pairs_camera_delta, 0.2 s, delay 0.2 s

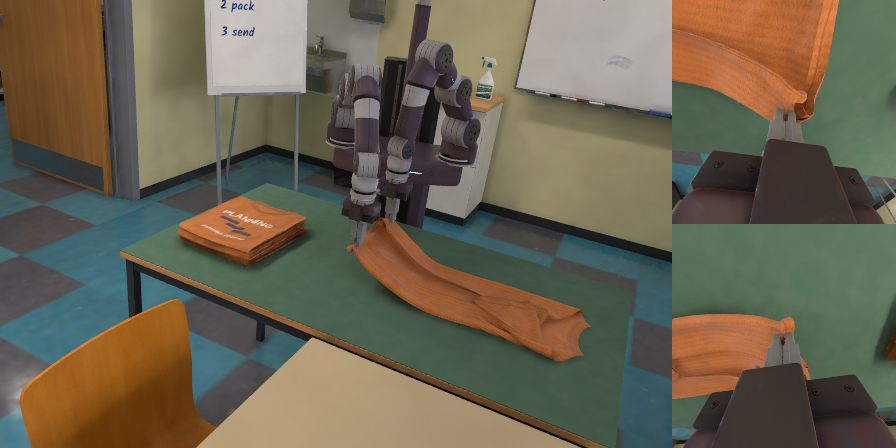R 60 47 1609, -9 90 42, -88 -27 39, 5. L 170 -22 1784, -10 91 40, -88 -27 40, 4. Base. Camera 820, 10 -91 -41

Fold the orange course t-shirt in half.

R: position x=+3 y=-38 z=-16 rotation rx=+0.3 ry=+0.0 rz=+0.1 grip=-5 | L: position x=+2 y=-38 z=-17 rotation rx=+0.1 ry=+0.0 rz=-0.1 grip=+2 | base forward=+0 left=+0 turn_left=+0.0
